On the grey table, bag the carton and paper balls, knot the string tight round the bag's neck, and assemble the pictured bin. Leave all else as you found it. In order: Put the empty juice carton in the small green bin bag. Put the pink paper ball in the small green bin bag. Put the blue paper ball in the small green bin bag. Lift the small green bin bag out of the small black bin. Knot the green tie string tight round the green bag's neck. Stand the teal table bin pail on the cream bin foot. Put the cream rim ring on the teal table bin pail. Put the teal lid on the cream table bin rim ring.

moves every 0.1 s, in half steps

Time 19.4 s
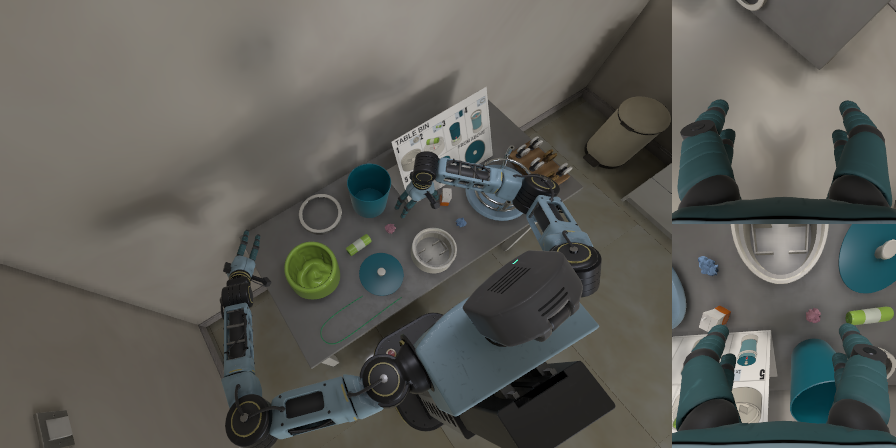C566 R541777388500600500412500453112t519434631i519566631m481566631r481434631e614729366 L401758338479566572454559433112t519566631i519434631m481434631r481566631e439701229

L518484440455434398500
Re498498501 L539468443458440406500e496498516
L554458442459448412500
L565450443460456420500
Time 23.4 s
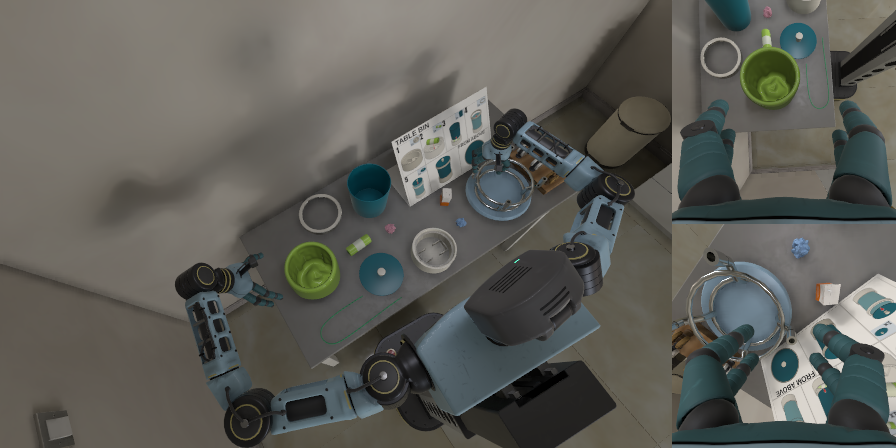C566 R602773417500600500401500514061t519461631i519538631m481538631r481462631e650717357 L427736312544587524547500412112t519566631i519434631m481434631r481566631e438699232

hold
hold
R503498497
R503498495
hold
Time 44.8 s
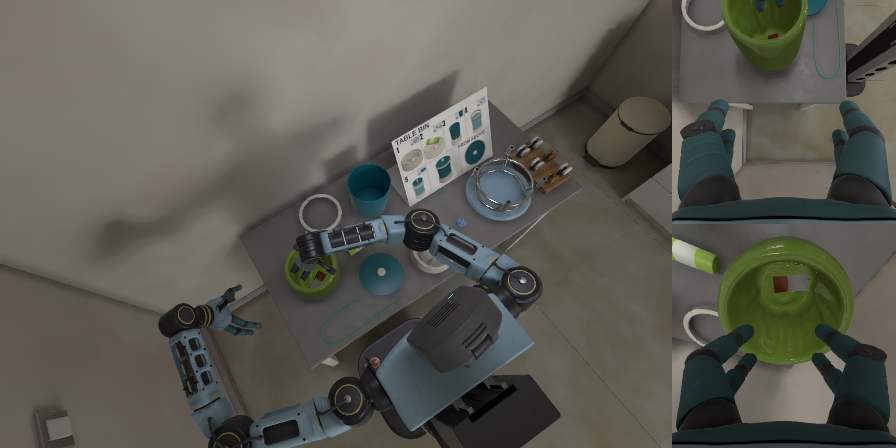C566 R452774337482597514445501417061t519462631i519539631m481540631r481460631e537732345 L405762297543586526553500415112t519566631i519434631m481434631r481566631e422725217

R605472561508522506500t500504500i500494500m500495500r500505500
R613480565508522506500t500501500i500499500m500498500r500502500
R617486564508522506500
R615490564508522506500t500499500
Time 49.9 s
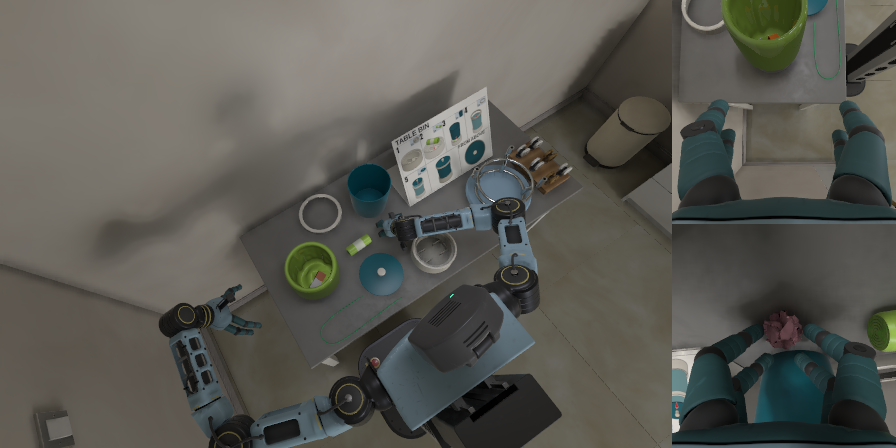C566 R519821387481586546407500462040t519472631i519528631m481519631r481480631e603753360 L405762297543587526553500415112t519566631i519434631m481434631r481566631e422725217

Rm500495500r500505500
Rm500495500r500505500
Rm500495500r500505500
Rm500495500r500505500
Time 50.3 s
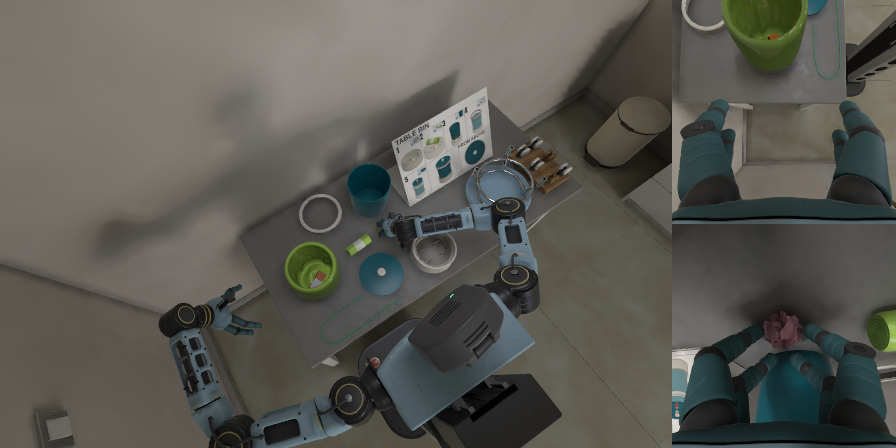C566 R519821387481586546407500462040t519472631i519528631m481514631r481486631e603753360 L405762297543587526553500415112t519566631i519434631m481434631r481566631e422725217

Rm500495500r500505500
Rm500495500r500505500
Rm500495500r500505500
Rm500495500r500505500
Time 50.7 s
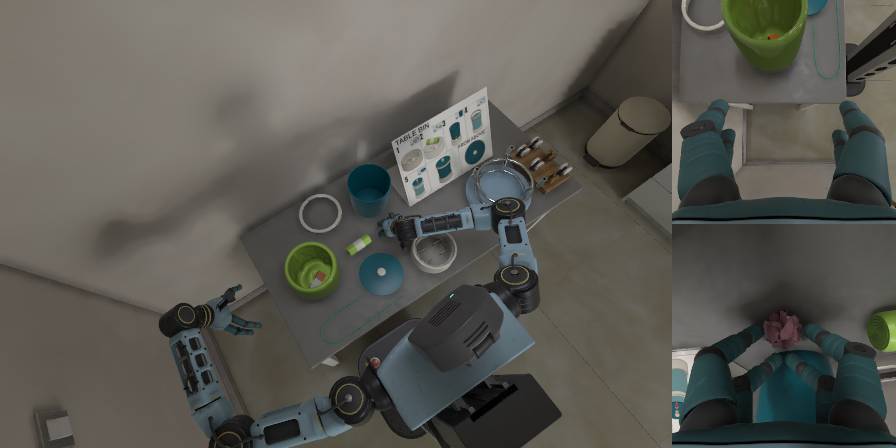C566 R519821387481586546407500462040t519472631i519528631m481508631r481492631e603753360 L405762297543587526553500415112t519566631i519434631m481434631r481566631e422725217

Rt500501500i500498500m500498499r500502499
Rt500505499i500492499m500494497r500506497
Rt500505500i500495500m500497500r500503500
Rt500501500i500499500m500498500r500502500
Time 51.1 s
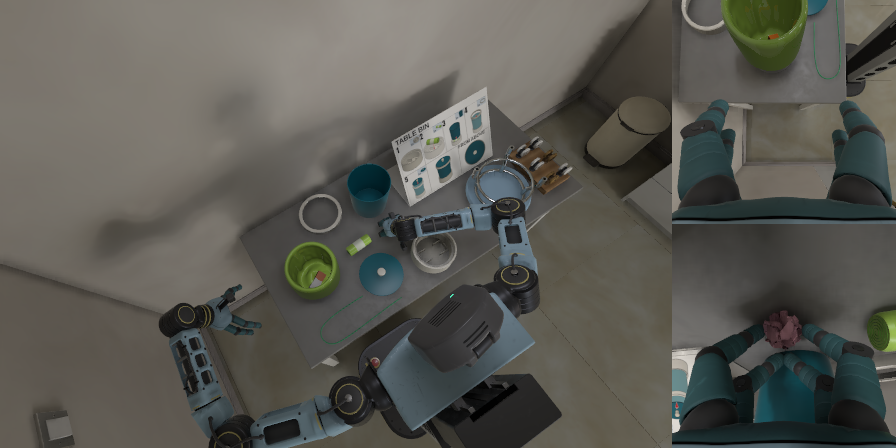C566 R519821387481586546407500462037t519473631i519526631m481506631r481493631e603753360 L405762297543587526553500415112t519566631i519434631m481434631r481566631e422725217

Rt500503499i500494498m500494497r500506497
Rt500504499i500491498m500492496r500508496
Rt500505499i500491498m500491496r500509496
hold
Rt500505499
hold
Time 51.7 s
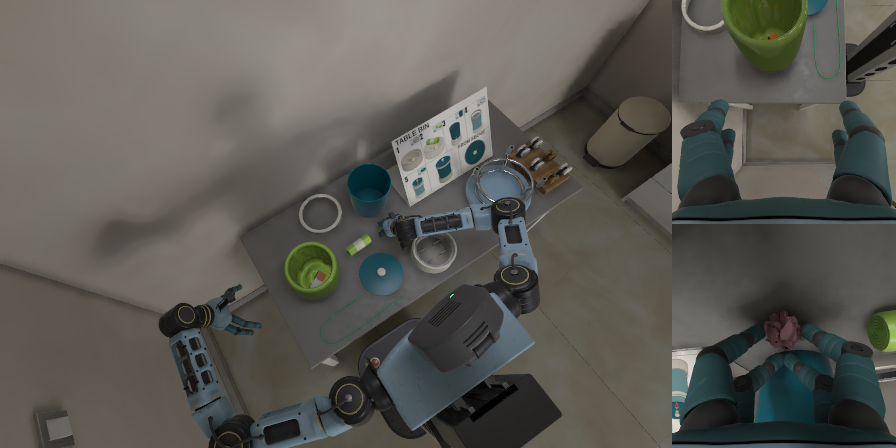C566 R519821387481586546407500462034t519474630i519525631m481506631r481494631e603753360 L405762297543587526553500415112t519566631i519434631m481434631r481566631e422725217

hold
R499456496
R491414492498498501500
R477388480496498501500
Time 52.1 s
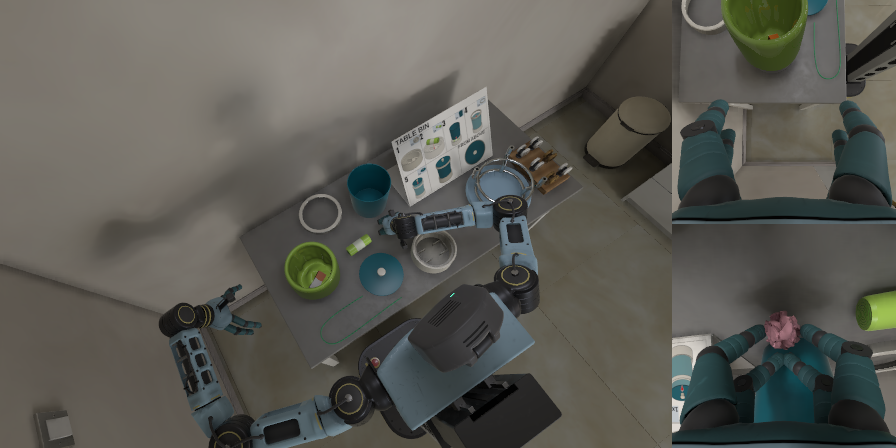C566 R518813386480587546408499462034t519475630i519524631m481506631r481494631e604751361 L406762297543587526553500415112t519566631i519434631m481434631r481566631e422725217

R463386465492496500500
R450390456492494500500
R444390452490494501500
R444392450490494501500e441468519
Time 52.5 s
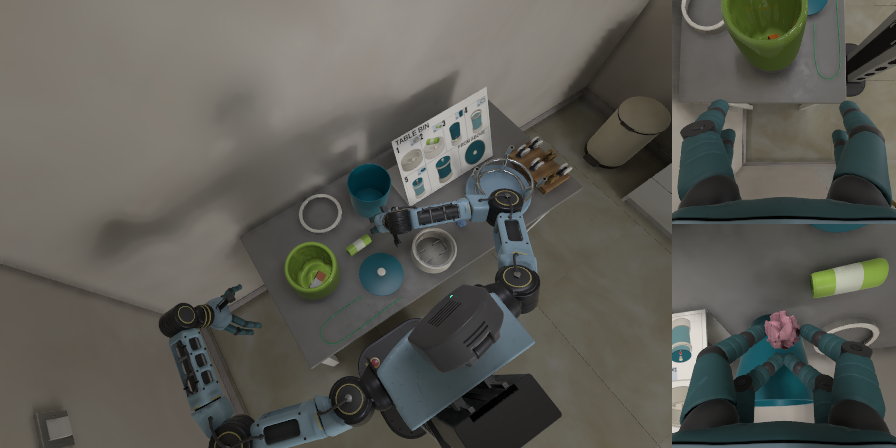C566 R509794379479589541409497459033t519475630i519524631m481506631r481494631e599746364 L405762297543587526553500415112t519566631i519434631m481434631r481566631e422725217

R445392449490494501500e437464519
R445396449490492501500
R440402447490492501500
R435418442490492501500
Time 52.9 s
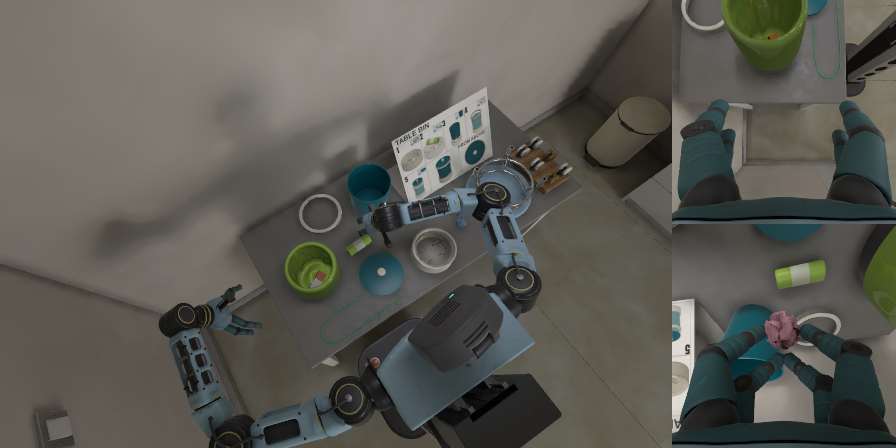C566 R499776370477591534411494455033t519475630i519524631m481506631r481494631e587740367 L405762297543587526553500415112t519566631i519434631m481434631r481566631e422725217

R429436436490494501500
R420458428490494501500
R414476421490494503500
R409490418490494503500
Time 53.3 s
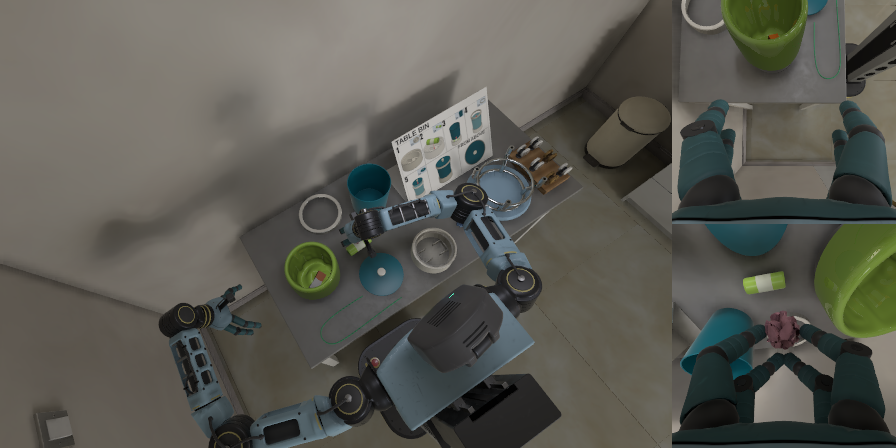C566 R485769357476593528412491453033t519475630i519524631m481506631r481494631e571737365 L405762297543587526553500415112t519566631i519434631m481434631r481566631e422725217

R407494417490494503500
R406494415490492503500
R406492415490492503500
R406492415490492503500
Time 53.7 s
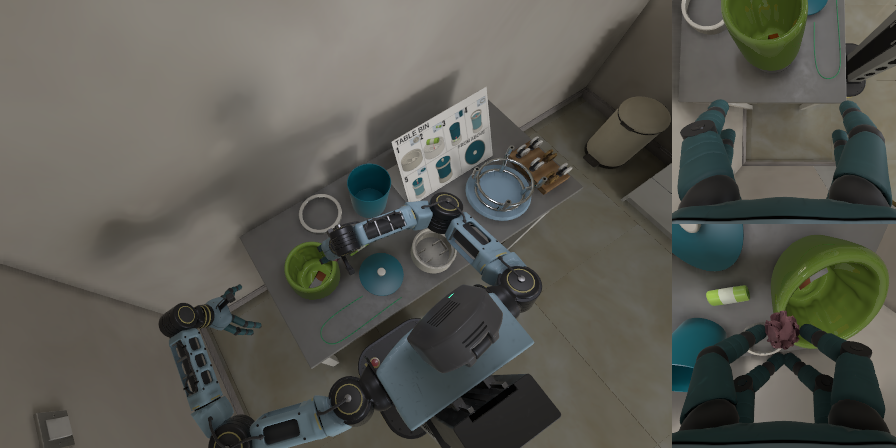C566 R470768344475594522414488450033t519475630i519524631m481506631r481494631e553736358 L405762297543587526553500415112t519566631i519434631m481434631r481566631e422725217

R407494419490494503500e413482440
R421510436492496502500
R437528456495496504500
R455552482
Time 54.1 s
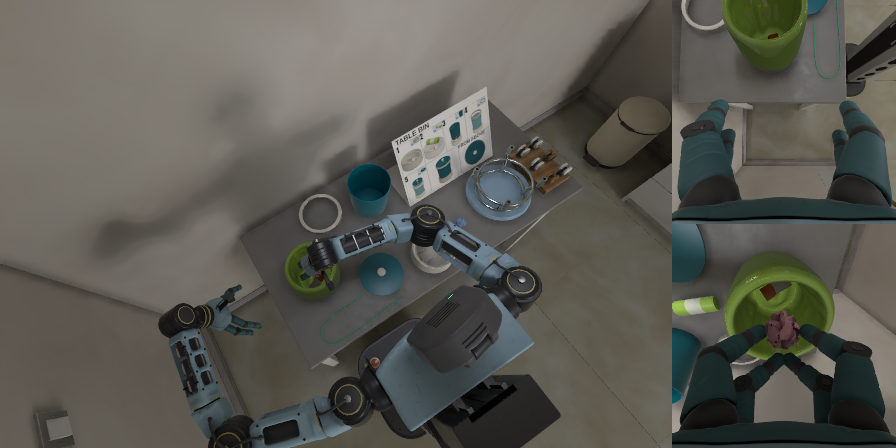C566 R455770331474595517415486448032t519475630i519524631m481506631r481494631e540734348 L405762297543587526553500415112t519566631i519434631m481434631r481566631e422725217

R469570501
R477578513
R479582514
R480582516
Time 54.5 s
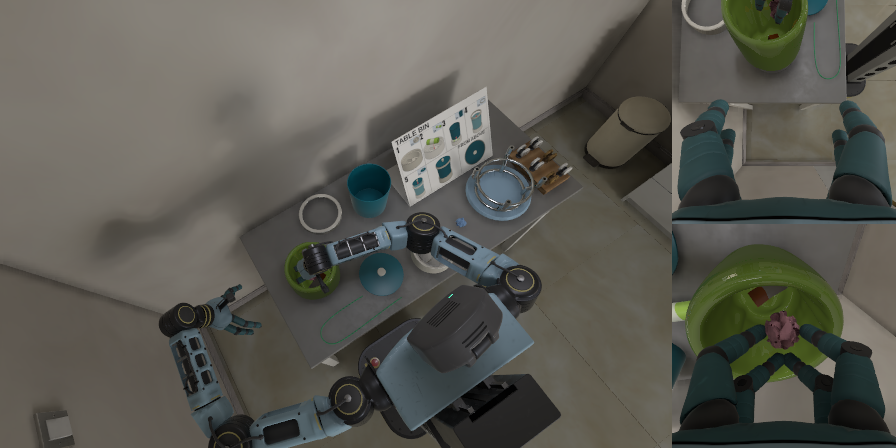C566 R449784332473595516416485448032t519475630i519524631m481506631r481494631e537739344 L405762297543587526553500415112t519566631i519434631m481434631r481566631e422725217

R483580513
R489556512
hold
hold
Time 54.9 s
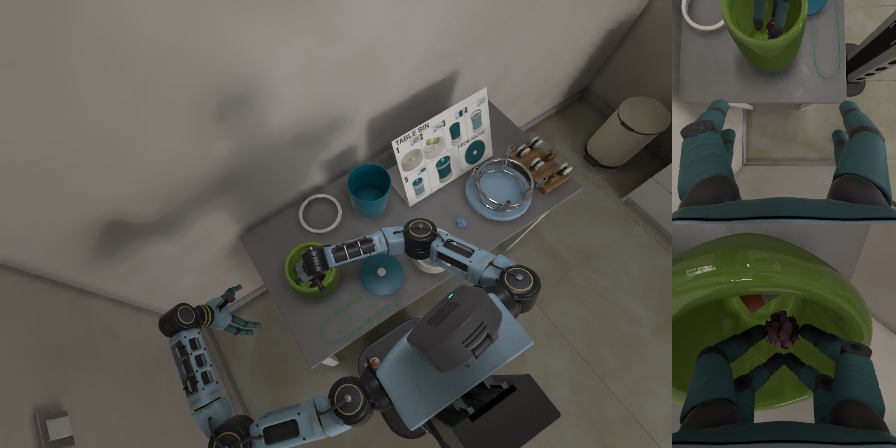C566 R446793334473595516416485448032t519475630i519524631m481506631r481494631e536743341 L405762297543587526553500415112t519566631i519434631m481434631r481566631e422725217

hold
hold
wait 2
Rt500502500i500497499m500495498r500505498
Rt500499500i500501500m500499500r500499500
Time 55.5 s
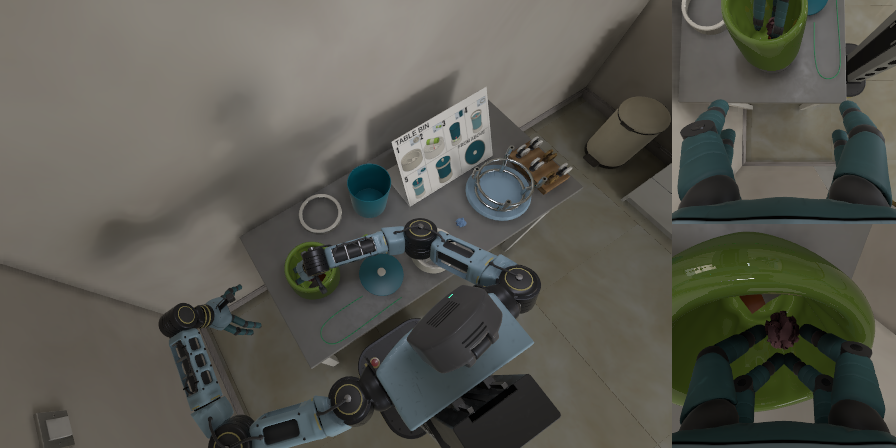C566 R446793334473595516416485448033t519475630i519524631m481506631r481494631e537743341 L405762297543587526553500415112t519566631i519434631m481434631r481566631e422725217

Rt500498500i500502500m500502500r500498500
Rt500496500i500504500m500504500r500496500
Rt500489500i500511500m500516500r500485500
Rm500523500r500478500
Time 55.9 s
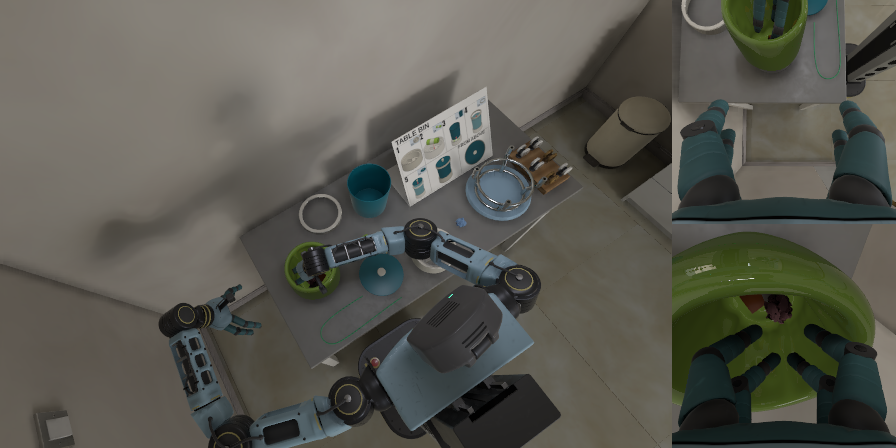C566 R446793334473595516416485448047t519468631i519531631m481515632r481485632e537743341 L405762297543587526553500415112t519566631i519434631m481434631r481566631e422725217

Rt500496501i500505501
Rt500503500i500498500
Rt500505500
hold
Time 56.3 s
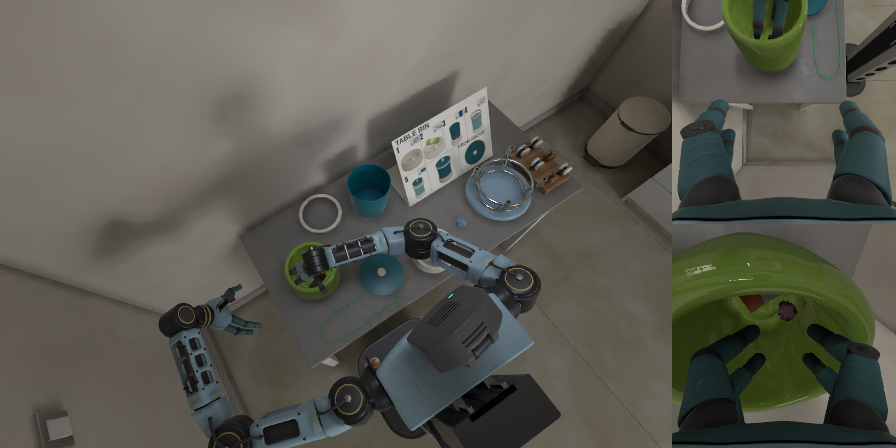C566 R446793334473595516416485448048t519468631i519532631m481530631r481470631e537743341 L405762297543587526553500415112t519566631i519434631m481434631r481566631e422725217

Ri500499500
hold
hold
hold
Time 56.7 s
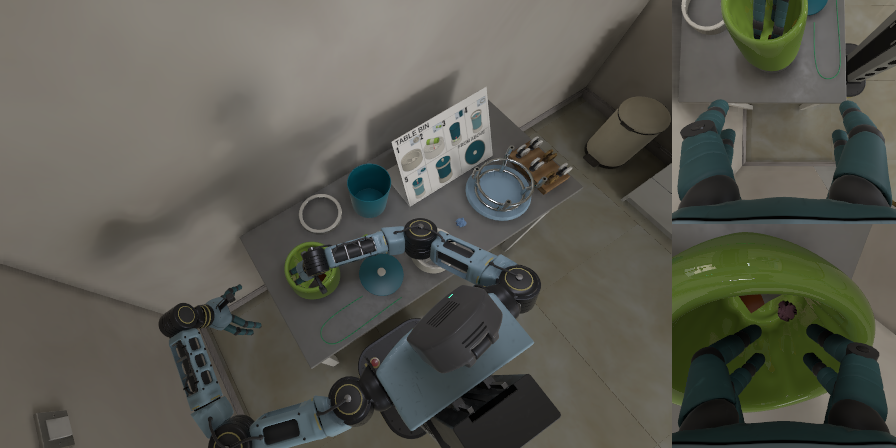C566 R446793334473595516416485448046t519469631i519531631m481530631r481470631e537743341 L405762297543587526553500415112t519566631i519434631m481434631r481566631e422725217

hold
hold
hold
hold
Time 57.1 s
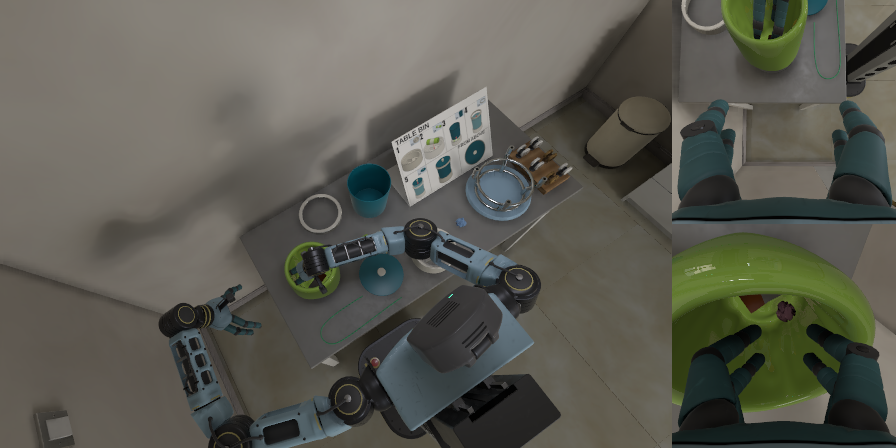C566 R446793334473595516416485448046t519469631i519531631m481531631r481470631e537743341 L405762297543587526553500415112t519566631i519434631m481434631r481566631e422725217

hold
R504492499t500499500i500501500m500502500r500498500
R504454499t500494500i500506500m500507500r500493500
R504414499
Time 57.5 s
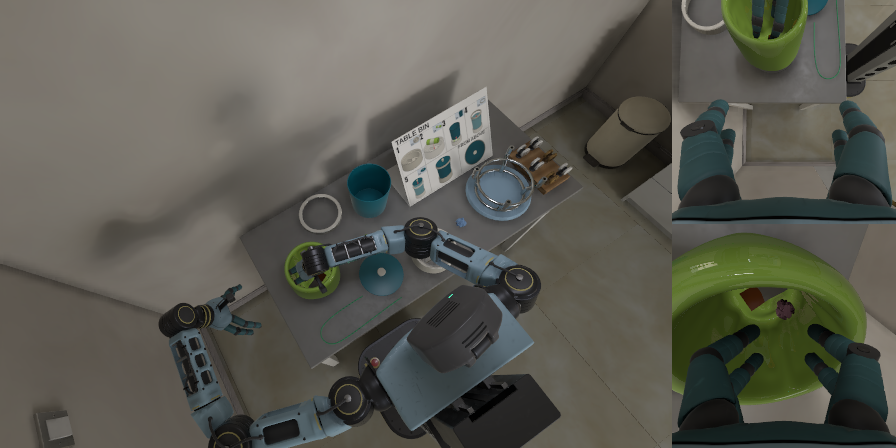C566 R446791334473595516416485448049t519468631i519532631m481532631r481468631e537743342 L405762297543587526553500415112t519566631i519434631m481434631r481566631e422725217

R509390502m500505500e495448512
R518392505r500498500
R547424517497498497500
R577460529496498495500
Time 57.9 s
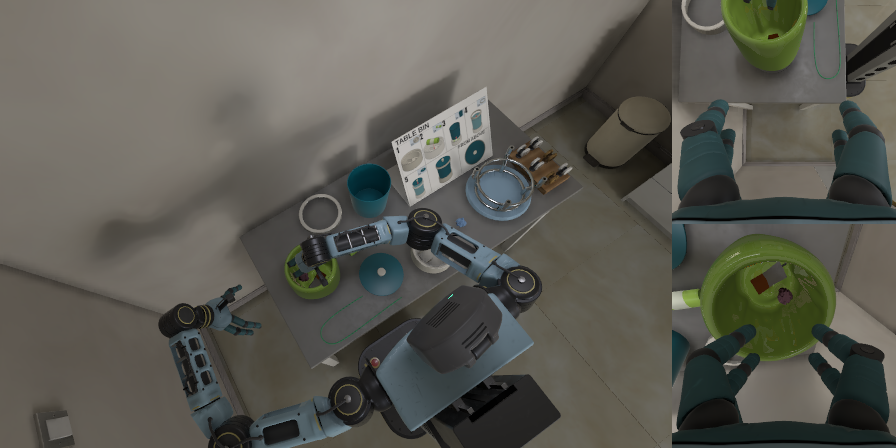C566 R449773335473595516416485448057t519463631i519537631m481537631r481463631e538735346 L405762297543586526553500415112t519566631i519434631m481434631r481566631e422725217

R604490540496496493500
R616506547498496492500
R620512548498496492500
R622514547495496491500
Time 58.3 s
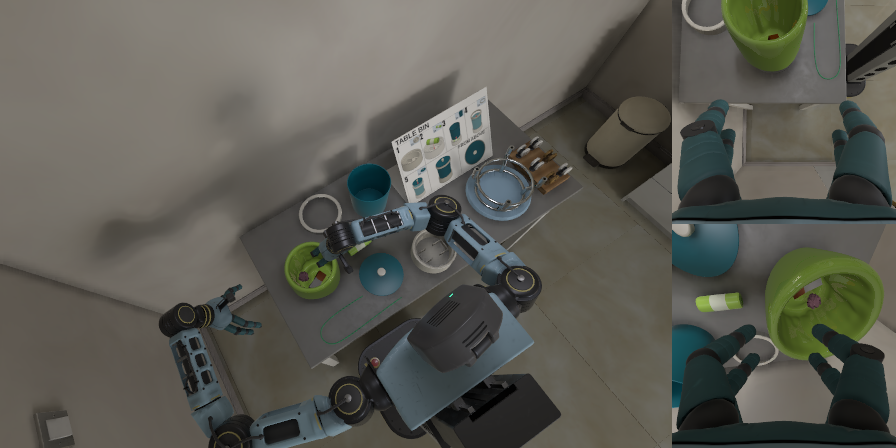C566 R470773344476596513417486446057t519463631i519537631m481537631r481463631e552739357 L406762297543587526553500415112t519566631i519434631m481434631r481566631e422725217

R622514547495496491500e605514546
R622514547495496491500
R624514547497496490500
R624512547497496490500
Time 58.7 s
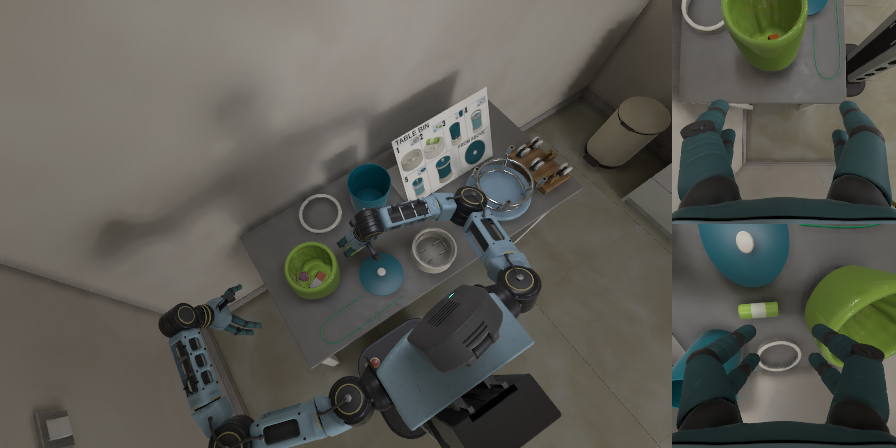C566 R488775351479597511418488444057t519463631i519537631m481537631r481463631e571741364 L405762297543586526553500415112t519566631i519434631m481434631r481566631e422725217

R625508549497496490500
R622506547495496491500
R622504547495496491500
R622504547495496491500
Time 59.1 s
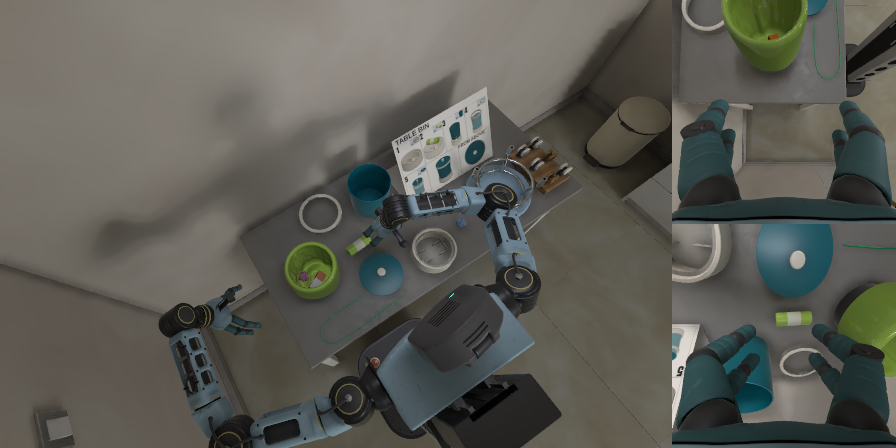C566 R509776360483598508419491442057t519463631i519537631m481537631r481463631e592741366 L405762297543586526553500415112t519566631i519434631m481434631r481566631e422725217

R622504547495496491500
R622506547495496491500
R620514546497494490500
R620524546497494490500
